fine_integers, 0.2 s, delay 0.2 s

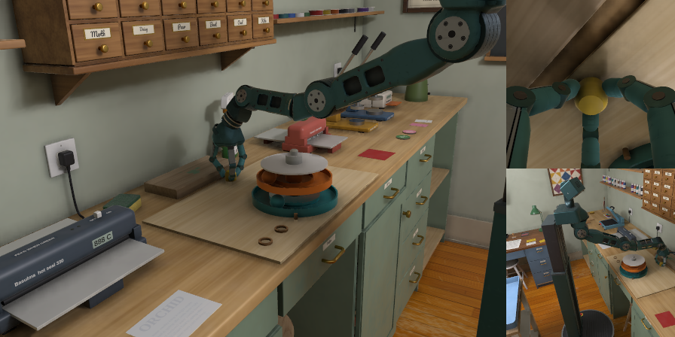R 703 110 31, 0 0 -100, -84 -54 0, 28, tips 0 -21 152, 19 11 152, -20 11 152. Base. Camera -377 886 502, 74 -59 -33, -63 -77 -4
70338,10994,3062,-27529,15125,33,2756,0,-2120,15175,1931,1115,15183,-1970,1137,15158,0,0,0

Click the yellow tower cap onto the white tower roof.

70366,11003,5231,-27525,15125,27,1185,0,989,13132,-1918,-1056,12032,1775,-1031,12112,-3,0,-3
